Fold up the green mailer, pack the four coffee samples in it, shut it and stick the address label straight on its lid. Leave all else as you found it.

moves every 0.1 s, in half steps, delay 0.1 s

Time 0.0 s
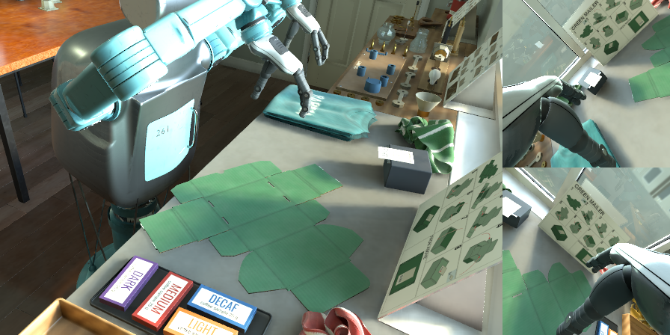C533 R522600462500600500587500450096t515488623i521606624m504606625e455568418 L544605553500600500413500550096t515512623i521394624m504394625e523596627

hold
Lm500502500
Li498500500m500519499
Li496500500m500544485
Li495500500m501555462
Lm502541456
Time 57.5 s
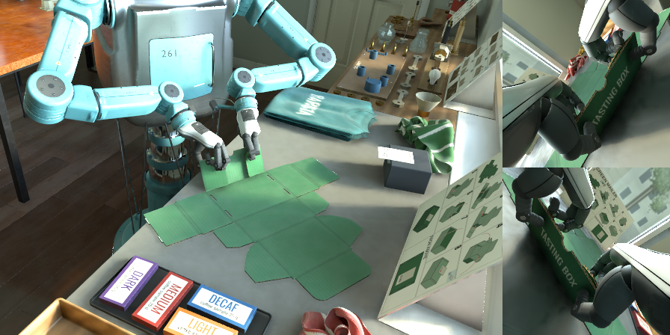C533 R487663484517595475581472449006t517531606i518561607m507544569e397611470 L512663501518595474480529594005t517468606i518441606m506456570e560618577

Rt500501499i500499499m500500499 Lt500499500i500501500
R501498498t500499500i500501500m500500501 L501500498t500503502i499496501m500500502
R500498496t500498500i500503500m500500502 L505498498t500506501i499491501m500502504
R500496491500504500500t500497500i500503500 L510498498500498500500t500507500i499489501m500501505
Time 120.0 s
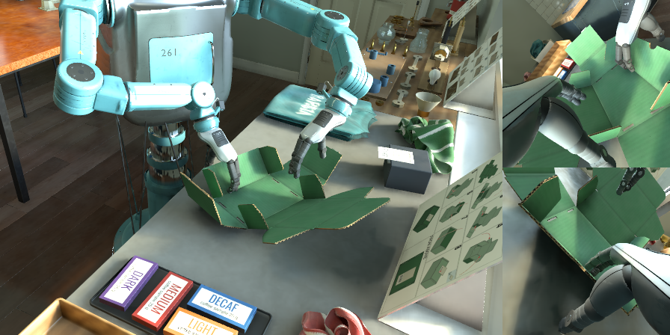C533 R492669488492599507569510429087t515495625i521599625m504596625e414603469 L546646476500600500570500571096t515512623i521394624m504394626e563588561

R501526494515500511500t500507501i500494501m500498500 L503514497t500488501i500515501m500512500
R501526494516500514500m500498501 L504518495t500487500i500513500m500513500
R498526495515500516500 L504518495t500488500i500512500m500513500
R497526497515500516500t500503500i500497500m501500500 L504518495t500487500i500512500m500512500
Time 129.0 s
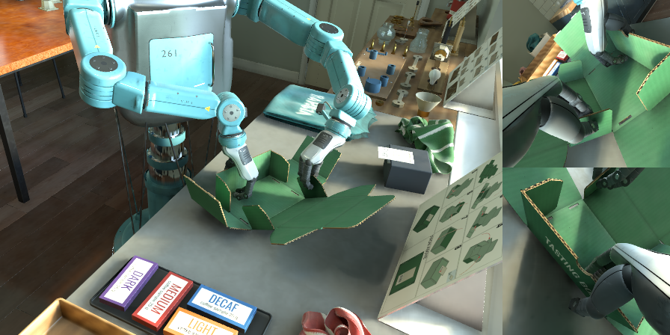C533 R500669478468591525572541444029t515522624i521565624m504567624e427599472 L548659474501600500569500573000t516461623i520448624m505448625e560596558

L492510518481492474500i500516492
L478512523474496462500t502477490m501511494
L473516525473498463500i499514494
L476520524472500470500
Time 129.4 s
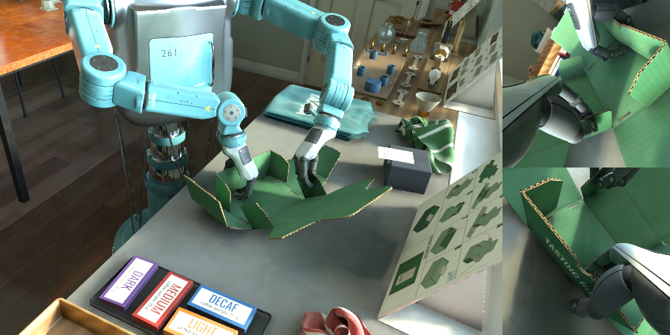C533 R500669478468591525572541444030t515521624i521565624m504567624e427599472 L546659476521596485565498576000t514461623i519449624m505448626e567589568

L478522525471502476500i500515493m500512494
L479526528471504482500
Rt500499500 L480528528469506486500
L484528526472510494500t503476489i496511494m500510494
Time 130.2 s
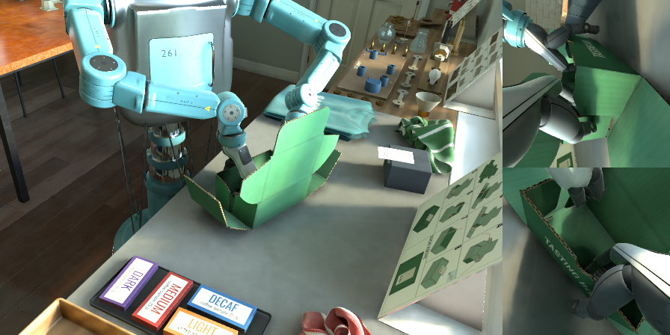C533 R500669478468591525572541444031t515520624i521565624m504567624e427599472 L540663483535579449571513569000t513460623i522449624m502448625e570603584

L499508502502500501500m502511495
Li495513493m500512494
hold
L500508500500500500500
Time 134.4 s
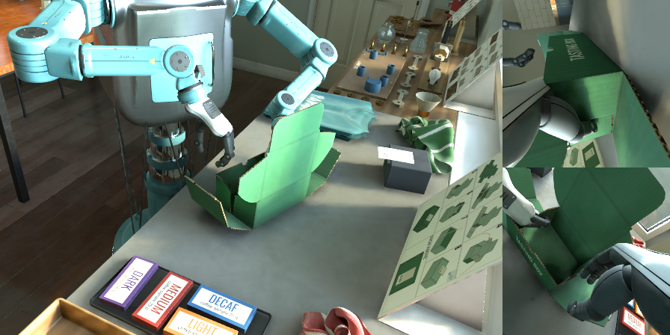C533 R485636461492600506590510457043t515517624i521576625m504576625e391584464 L540664484555558440569509572000t514461623i517449623m505448625e564619591

R467492448492452470500t500506500i500495500m500497500
R468496446491452472500t500499501i500501501m500499501
R469498442490454469500t500505500i500497500m500499500 Lt507476489i502515493
R473504439490454469500t500498500i500502500
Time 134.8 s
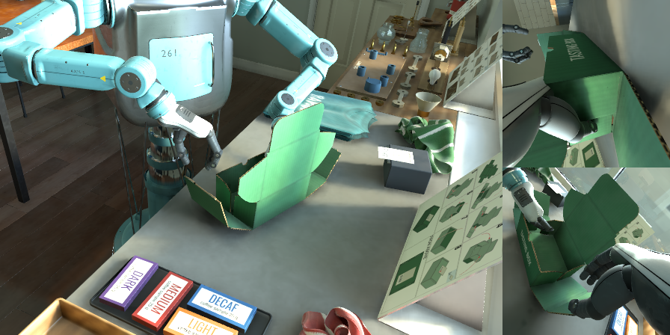C533 R478634449513599501599487491038t515521624i521573626m504574625e377588467 L540664484555558440569509572000t514461623i517449624m505448625e564619591

R478510437489454471500
R485520441489452471500 Li498513494
R491526443490452469500
R495528449491458472500
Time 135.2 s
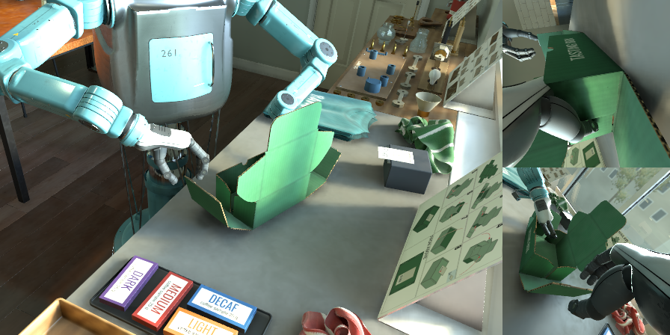C533 R475636438532595502593468521039t515520624i521574625m504574625e378596468 L540664484555557439569509572000t516461623i524450624m505448625e564619591

R498528457491464476500 Li495511494
R501524465493470481500
R500514480496482489500
Li497514494
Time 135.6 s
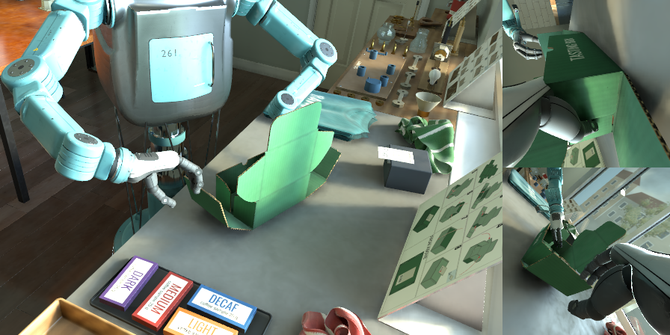C533 R474641429548587509575453546040t515519624i521574625m504574625e394602467 L540664484555557439569509572000t515461623i522449624m505448625e564619591

hold
Lt507477490i499515493m500513493
R501510498 Li502516492
R503530499498502499500
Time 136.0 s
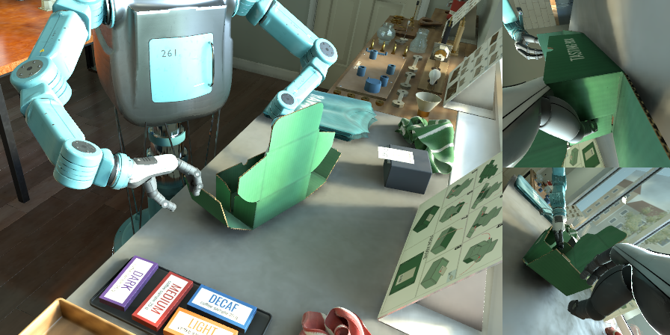C533 R474641428549586509573453549040t515519624i521574625m504574625e396602467 L540664484555558440569509572000t514461623i518449624m505448625e564619591

R504550500 Li499514492m500512493
R504558502498500499500
R511548509496500500500 Lt507476489i499514493m501510494
R537510530491500500500e479508503 Li494509496m503508496
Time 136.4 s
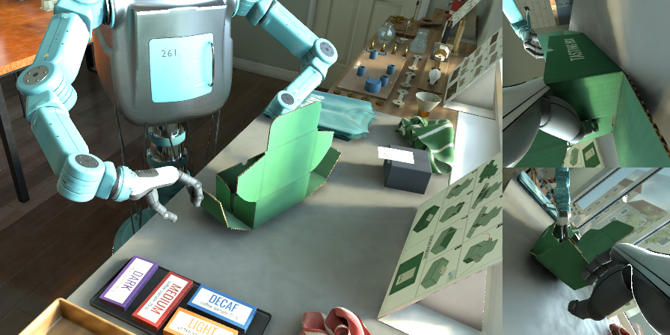C533 R475650429550586508573453549040t515519624i521574625m504574625e399606468 L540664484555557439569509572000t516462624i526451623m501449625e564619591

R560472552489500499500
R569456565488500501500 Li498514493m503510494
R571458565488498503500
R577470563483494503500 Lt506477490m501512493
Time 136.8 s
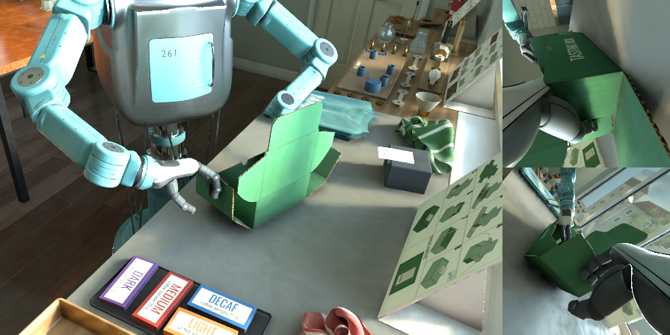C533 R487646440549587500574458553040t515519624i521574625m504574625e394606468 L540664484555557439569509572000t516461623i523449624m505448625e564619591

R580488561477492503500e532486493
R579514558474492504500e539488496
R566528548475496506500i500501500 Lm503510495
R541530530479500508500
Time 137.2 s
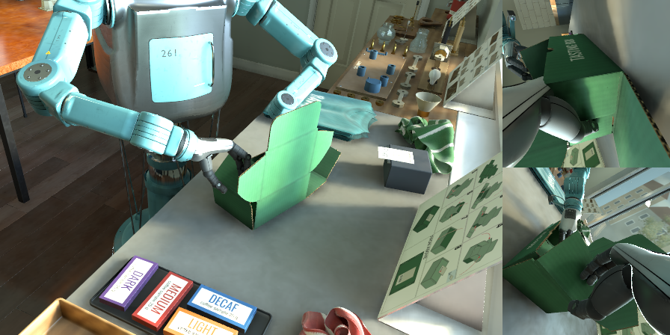C533 R503645452547588488572470562039t515519624i521574625m504574625e402604468 L540664484555557440569509572000t516461623i524450624m501449625e564619591

R518526513481502509500
R511522505481504507500 Lt506476489m501511494
R510524502481506509500t500504500i500497500m500497500
R504530500481508513500t500505500i500496500m500496500
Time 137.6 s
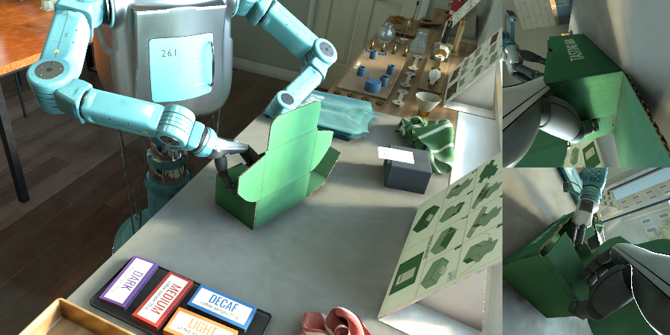C533 R508650454541588474575484564039t515519624i521574625m504574625e404602467 L540664484555557440569509572000t516461623i524450624m504449625e564619591

R499532497482510511500i500496500m500496500
R498526495489506506500t500504500i500499500m500496500
R497518492495502502500t500504500i500501500m500496500
R499516493498500499500t500499500m500496500
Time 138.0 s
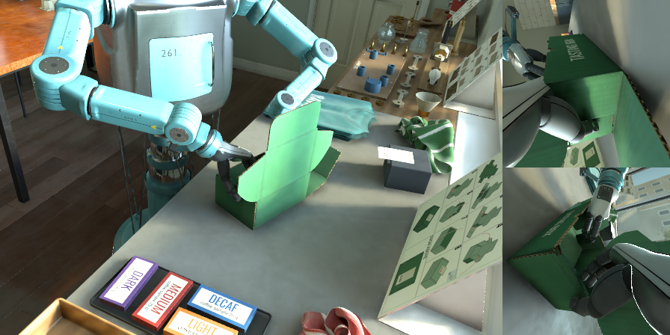C533 R507656454534587463579495561030t515524624i521571625m504569625e405600467 L540664484555557440569509572000t516461623i524450624m504449625e564619591

R499518493498500499500m500496500
R499516493496500498500t500502500i500499500m501500500
R499516493497500497500t500508499i500496500m500499500
R499516493497500497500
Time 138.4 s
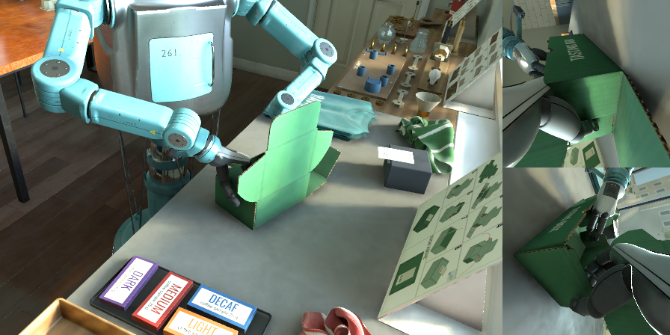C533 R507658453535585461579495562029t515525624i521571625m504567625e404602467 L540664484555557440569509572000t516461623i524450624m504449625e564619591

R499516493t500506499i500496500m500498500 Lt506476489i495515492
R498512495498502499500t500504499i500496499m500497499
R498512495498502499500
R499514493498500499500t500503499
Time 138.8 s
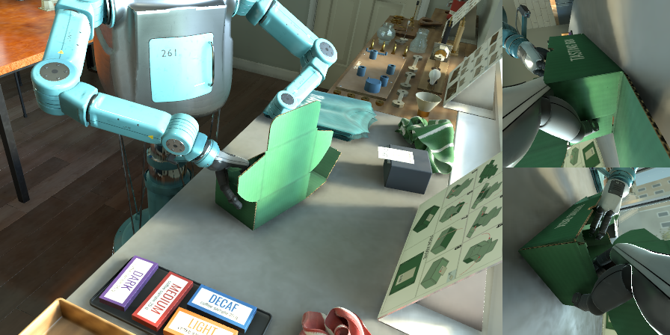C533 R507660452537584460579494561020t515532623i521568625m504566625e404604468 L540664484555557440569509572000t516461623i524450624m504449625e564619591

R499514493t501504499i500496499m500497499
R499516493t501504499
R497518492t501505499i500496499m501496500
R497524492t501506499i500495500
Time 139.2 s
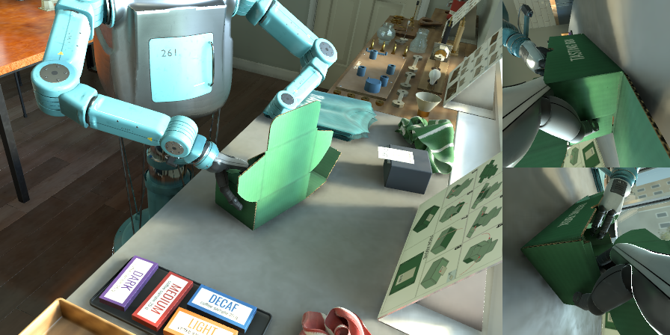C533 R507661452538583460578494562018t515533623i521567624m504566624e404605468 L540664484555557440569509572000t516461623i524450624m504449625e564619591

R495528491499502502500t501506498i500495499
R495524491t501506498i500494499m500494498
R497518492t501508498i500493498m500492498
R499516493i500493498
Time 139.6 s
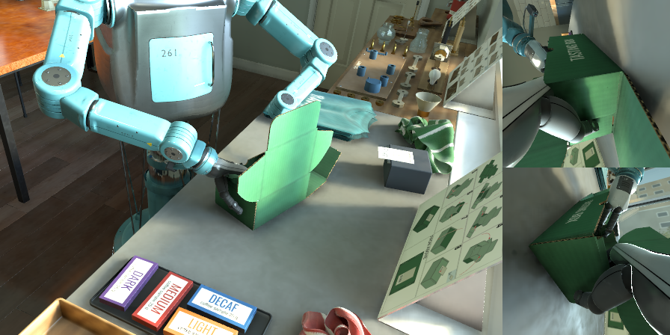C533 R507665451538583459579494561013t515537622i521565624m504565625e404606469 L540664484555557440569509572000t516461623i524450624m504449625e564619591

R496516494t502508498m500493498
R496516494t502509497i500494499m500493498 Lt507476489i496516491
R498516495t502510497i500494499m500492498
R498514495t503510497i500493499
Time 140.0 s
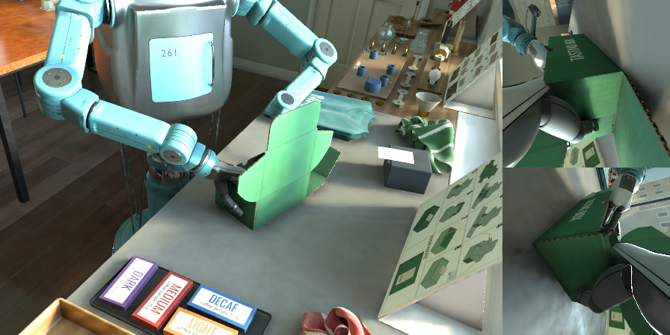C533 R507666450538583459579494561009t515539622i521562624m504563624e404607469 L540664484555557440569509572000t516461623i523450624m504449625e564619591

Rt503511496i499493498m501491497 Li499515492
Rt503512496i499492498m501491497
Rt503513495m500490497
Ri500492498m500491497 Lt507476489i502514493
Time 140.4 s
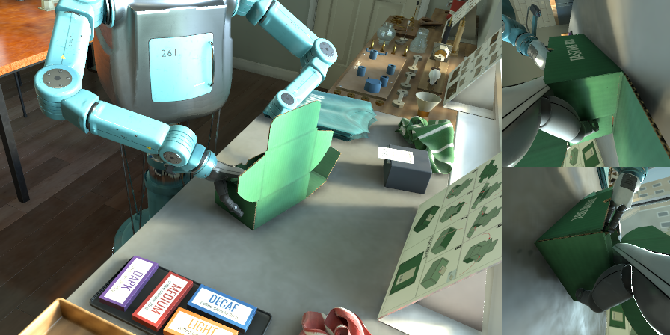C533 R506666450538583459579495561005t515540621i520559624m504561624e404607469 L540664484555558440569509572000t516461623i518449624m504449625e564619590

Rt504515494i500491497m500490497
Rt504517493i500490496m501489496
Rt505518493
Rt505519492i500489496m501488495
Rt505520491 Lt506476490
Rt505521491i499488496
hold
Rt505522490i499487495m500487495
hold
Lt505476489
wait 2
R499520497t505519491i499489495m500489495
R499528497t505514494i499492497m500490496
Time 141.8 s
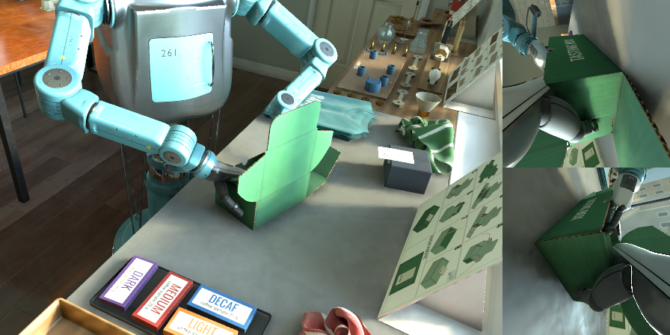C533 R506666450538583459579495562004t515541622i521558624m504561625e404607469 L540664484555558440569509572000t515461624i517449623m504449625e564619590

R499534497t505510496i499495498m500492497
R498540495501500503500t502509497m501494498
R498538495t502507498i500497499m501495499
R495540496t502507498m501496499e506510505 Lt504476489i502515493
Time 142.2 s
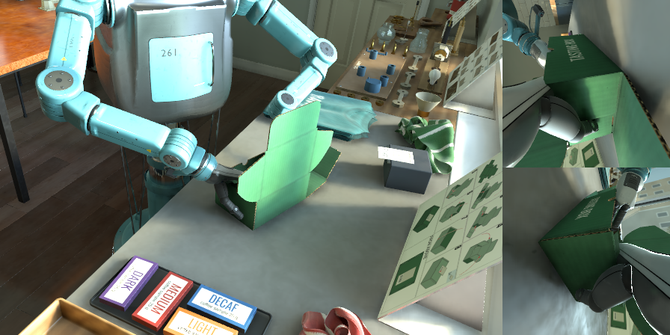C533 R507668450539583459579494562005t514539622i520558623m503560624e405609470 L540664484555558440569509572000t515461624i517449623m504448625e564619590

Rt502506498i500499500
Rt503506499
Rt503505499m500497499 Li496513493
Ri500499500
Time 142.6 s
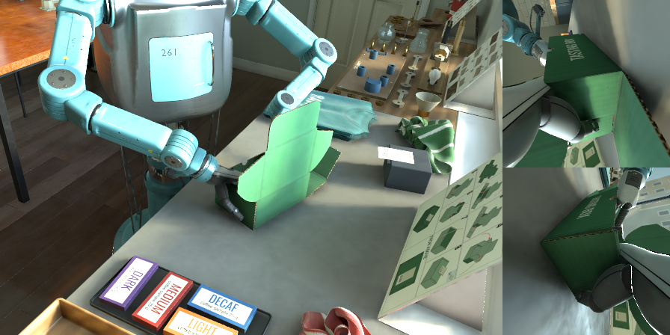C533 R507669450537584459579495561006t513538623i520558624m504560625e406608470 L540664484556557440569509572000t516462624i524450624m504449625e564619591

Rm500496499
Li502515493
hold
hold
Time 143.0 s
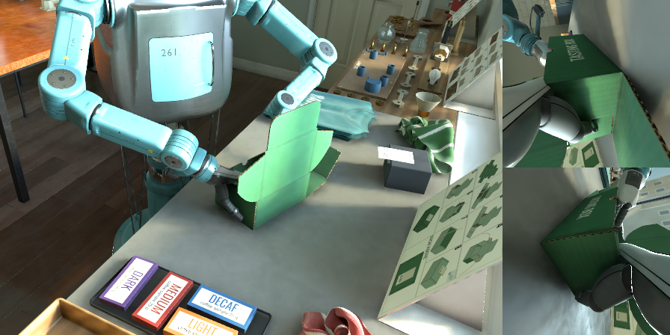C533 R507669451537584460579495561006t513538623i520558624m504560625e406608469 L540664484555558440569509572000t515461624i518449624m504448625e564619590

R501522494495500502500t503510497i500496499m500494498 Lt503479491i500513494
R503512493493502506500t503514496i500493498m500493498 Lt502485494i500509496m501508496
R503510493494502504500t503514495 Lt501495499i500503499m500503499
Lt500501500i500499500m500499500
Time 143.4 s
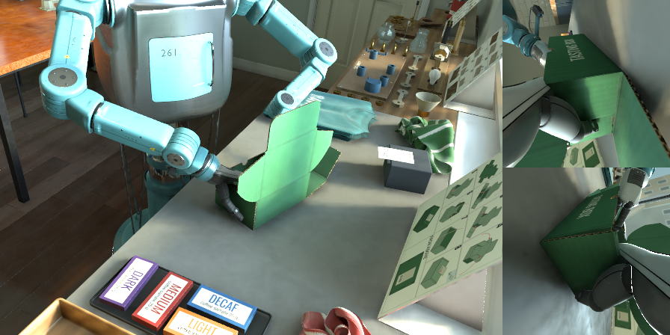C533 R507669450534584458580498560005t514539623i520558624m504560625e407606469 L540664484555557440569509572000t516462624i520449624m504449625e564619590

Lt500501500m500499500
Lt500501500i500498500m500498500
Lt500501500i500498500m500497500
Lt500505499i500493500m500493499
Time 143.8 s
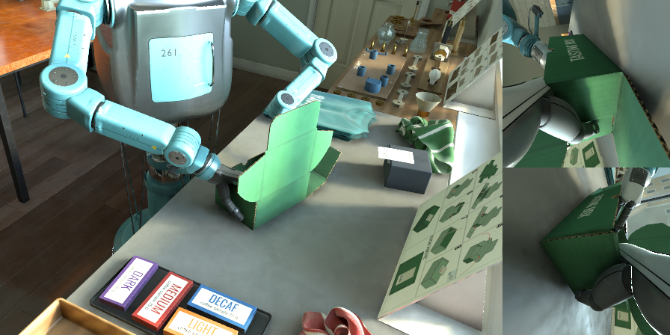C533 R507669450534584457580499560005t514539623i521558624m504560625e407606469 L540664484555557440569509572001t515464624i520448624m504447626e564619591

Lt500513500i500487501m500486500
Li500486501m500486500
Lt500507501i501490501m500491500
hold
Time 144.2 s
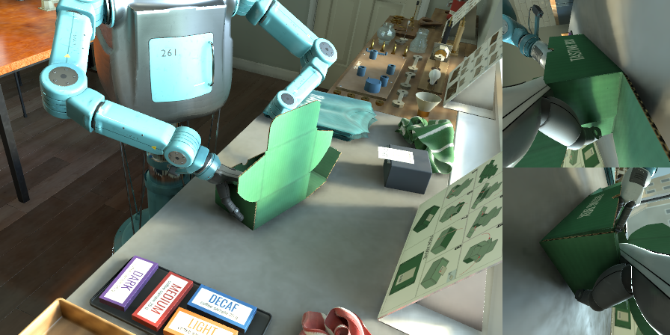C533 R507669450534584457580499560005t514539623i521558624m504560625e407606469 L540664484555558440569509572027t515475624i520434625m504432625e564619591

hold
hold
hold
hold
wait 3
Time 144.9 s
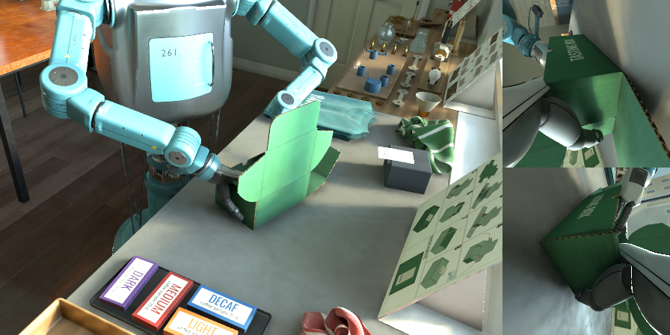C533 R507669450534584457580499560005t514539623i521558624m504560625e407606469 L540664484555558440569509572029t515476625i521431625m504431625e564619591

L502506501
L497474507
L491436511499500497500
L489412510506500507500
L491412509517500516500
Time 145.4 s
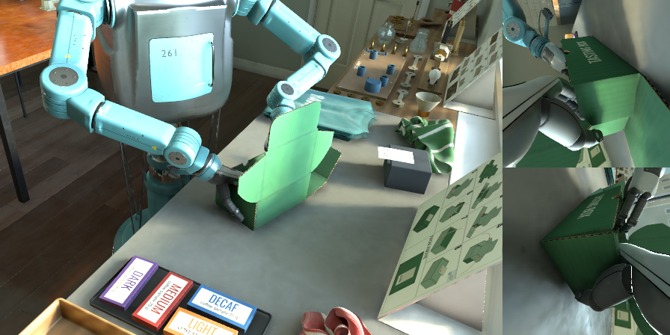C533 R507669450534584457580499560005t514539623i521558624m504559625e407606469 L538655486555558440569509572029t515476625i521431625m504431625e566616591

L494414508523498522500
L499420513524500524500t500502500i500498500m500498500
L531450534517508534500t500505500i500494500m500495500
L565482556511512544500i500495500e528426592
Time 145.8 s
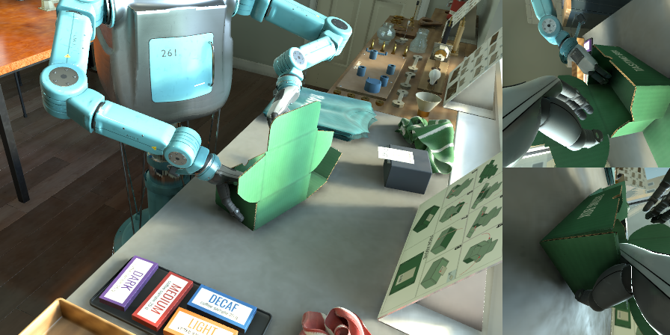C533 R507669450534584457580499560005t514539623i521558624m504559625e407606469 L537638489544575450568509573031t515477625i521430625m504430625e572600589

L570496554503508541500e517436587
L558496537501506531500e508456561
L548500530502506525500e502476545
L546502530502504525500e498496543
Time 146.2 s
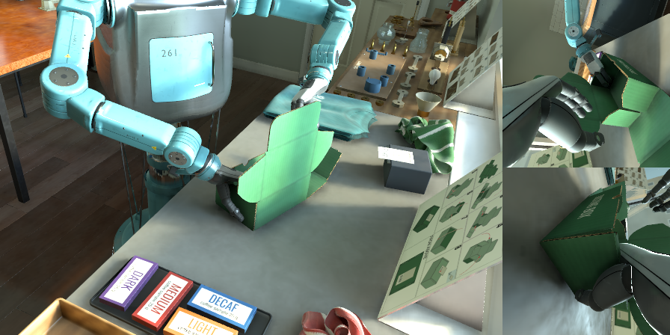C533 R507669450534584457580499560005t514539623i521557624m504559625e407606469 L549637500519585450569525568039t515481625i521426625m504426625e576588605

L549506533503504528500e493518539
L553512537504506530500e490534537
L556514541503508532500e490534533
L560526543501508531500
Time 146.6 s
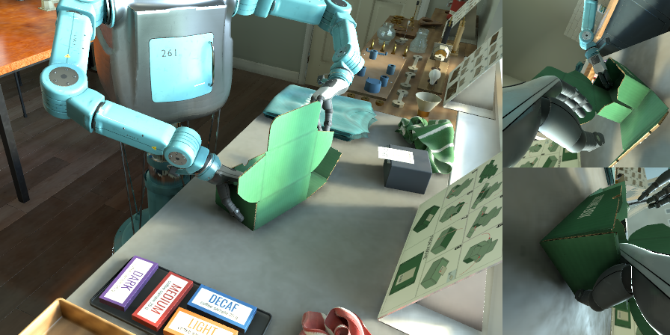C533 R507669450534584457580499560005t514539623i521557624m504559625e407606469 L559638508499588452565537567039t515481625i521426625m504426625e575590614

L562548542500508529500
L558568537500506520500
L547584528e487552490
L530572516e486548492
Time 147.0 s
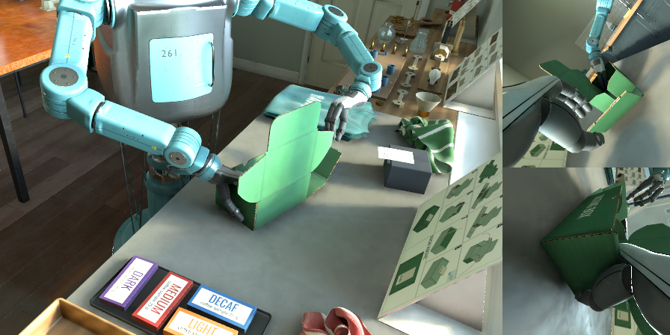C533 R507669450534584457580499560005t514539623i521557624m504559625e407606469 L571649517482586452560549563039t515481625i521426625m504426625e573598616

L514538508
L504508500
hold
hold
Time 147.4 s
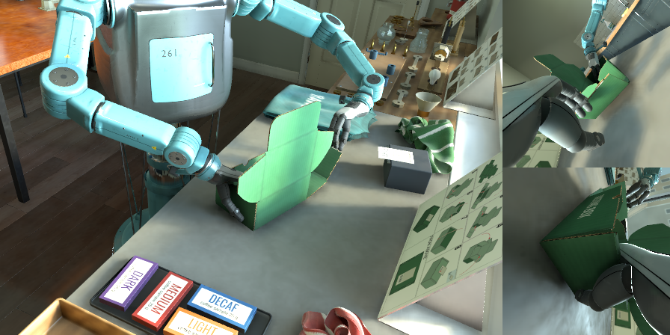C533 R507669450534584457580499560005t514539623i521557624m504559625e407606469 L573656518482586452560548563039t515481625i521426625m504426625e571604615

hold
hold
L498500499
hold
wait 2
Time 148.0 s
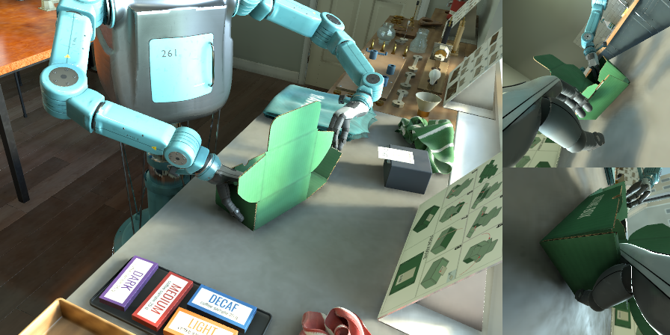C533 R507669450534584457580499560005t514539623i521557624m504559625e407606469 L573656518482586452560548564039t515481625i521426625m504426625e571604615

L502542496502498496500e490528493
L499574493501498494500
L484538482498500495500
L472474470497500497500
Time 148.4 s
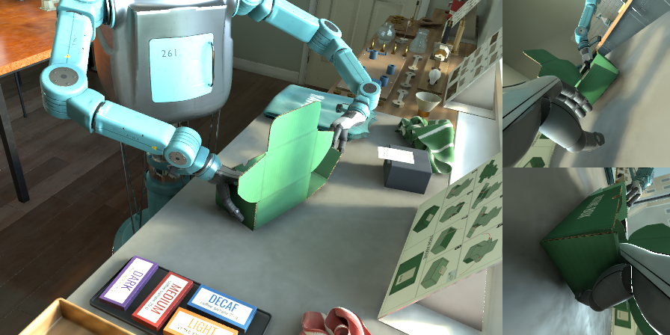C533 R507669450534584457580499560005t514539623i521557624m504559625e407606469 L572665517485586452561546564039t515481625i521426625m504426625e569610613

L466444465496500498500
L463440461
L454438451497500497500
L441440442497500492500
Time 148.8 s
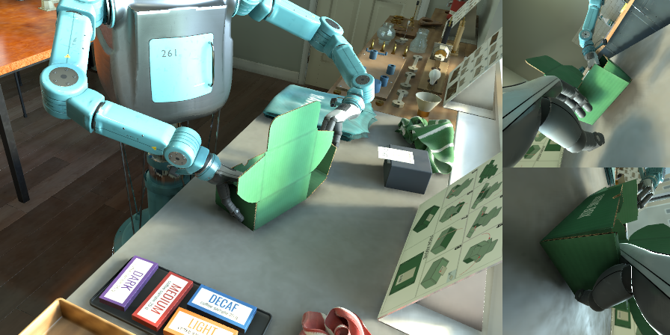C533 R507669450534584457580499560005t514539623i521557624m504559625e407606469 L565654510486586450562547563039t515481625i521426625m504426625e570607613

L436450438500498491500m500499500e511476466
L436462438502498490500e512474455
L432474436503496484500e510472443
L429488435504494477500e509468432
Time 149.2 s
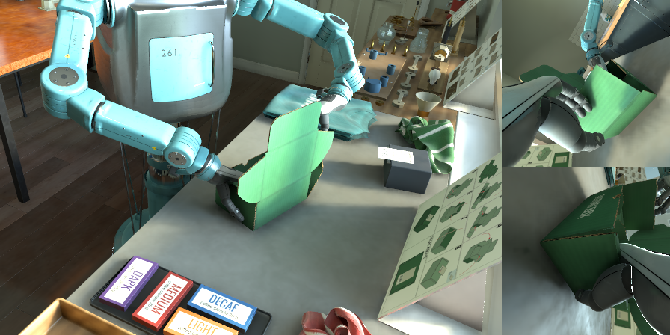C533 R507669450534584457580499560005t514539623i521557624m504559625e407606469 L550643495496587451565540565040t515481625i521427625m504425625e573600602

L431506435504492476500
L439526441504492476500
L460530458504494477500i500498500
L482526476506496481500
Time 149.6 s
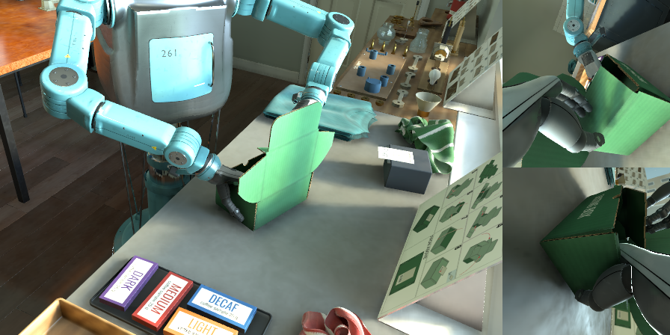C533 R507669450534584457580499560005t514539623i521557624m504559625e407606469 L538647483513588454568526569040t515481625i521426625m504425625e572598587

L495522487508496482500
L498524490508494482500t500497499i500501500m500502500
L501528494509492480500t500494500i500504500m500505500
Rt502514495m501493497 L503534499512490479500t500499500
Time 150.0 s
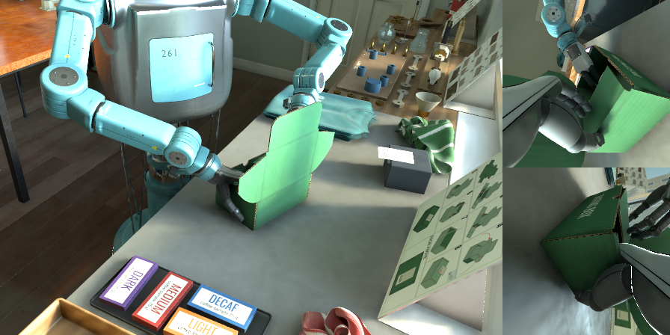C533 R507669450534584456580499560005t514539623i521557624m504559625e407606469 L537651482525588459568514572039t515480624i521426625m504426625e571600583

L504530500507492485500i500504500m500505500
L504520500i500499500m500505500
L506516501499498497500m500505500
L507516499m500505500
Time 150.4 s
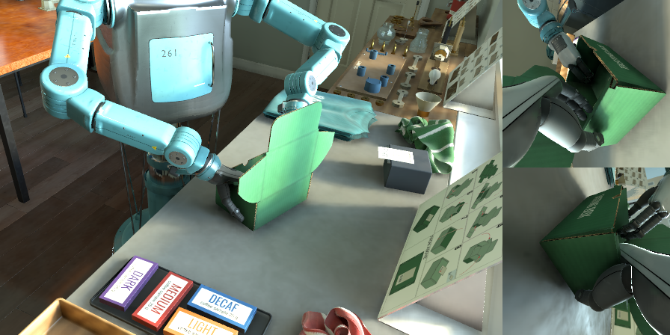C533 R507669450534584456580499560005t514539623i521557624m504559625e407606469 L538655482534586463565506575034t515480625i521428625m504433625e569603581

L507516499499500497500t501496500i500501500m500501500
L506516501497500497500t501492499i500504500
L508518501497500497500
L506516501497500497500
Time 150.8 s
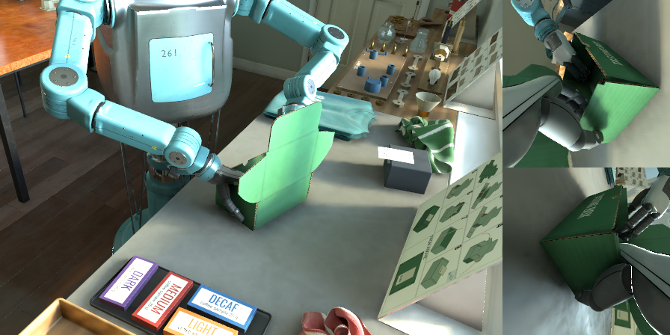C533 R507669450534584456580499560005t513539623i521557624m504559625e407606469 L539658482536585462565506575029t515476624i521429625m504434625e569605581

L505514498t500496499i500504499m500504499
L505512498
L503510499499500497500t500497500
L503510499t500497500i500502500
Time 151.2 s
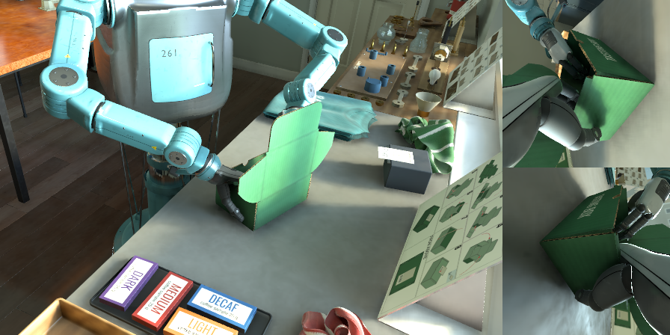C533 R507669450534584456580499560005t514539623i521557624m504559625e407606469 L540660482538584460566506575022t516472623i521432624m504436625e568607582

L504512500t500496500i500503500m500503500
L504514500t500494499i500504500m500504500
L506520501t501493498i500505499m501505499
L508526501t501492498i500505499m501506499
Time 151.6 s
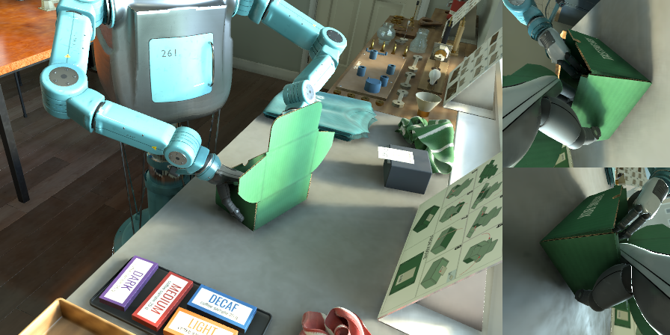C533 R507669450534583456580499560005t513539623i521557624m504559625e407606469 L540662482538583460566506575019t515470623i521434625m504437625e568608583

L508526501t502492498i500505499
L506522501t502492498m500506498
L506518501t502491498i500505499m500507498
L504516500t502490497i500505499m500507498
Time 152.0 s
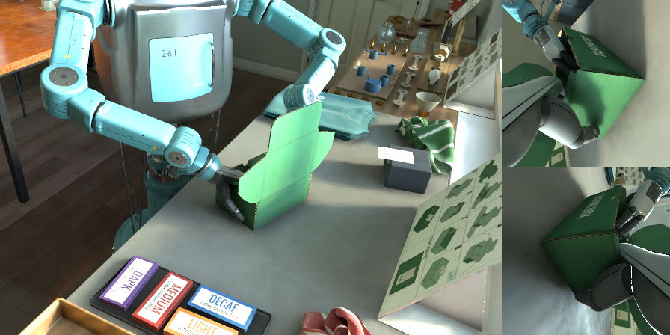C533 R507669450534584456580499560005t513539623i521557624m504559625e407606469 L541664483538583460566506575014t515467623i521438624m504438624e567609583

L504516500t503489497i500505499m500507498
L504518500t503488497i500505499m500508498
Lt503487496i500505498
Lt503486496i499506499m501508498
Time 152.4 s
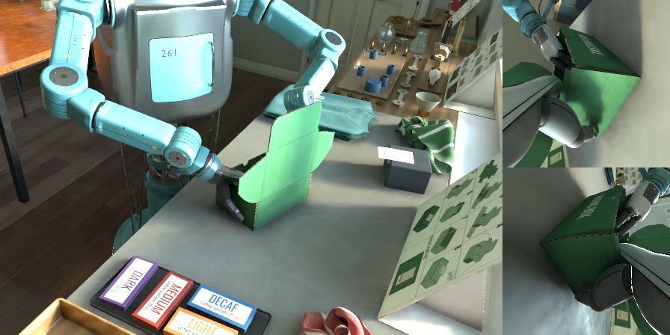C533 R507669450534583456580499560005t513539623i521557624m504559625e407606469 L541665483538583460566506575010t515465623i521440624m504440624e567609583

Lt504485495i499506498m501508497
hold
L503512499t504483494i500507498m500509497
Lt505482494i500507498m500510497
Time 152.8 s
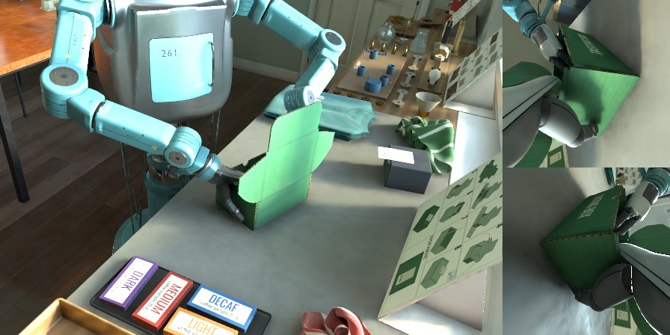C533 R507669450534584456580499560005t513539623i521557624m504559625e407606469 L542665483538583460566506575007t514464622i520442623m504441624e567609583

Lt505481493i500508498
Rt503514495 Lt505480492i500508497m500510496
Lt505479492i500508497m501511496
Lt505479491i499509496
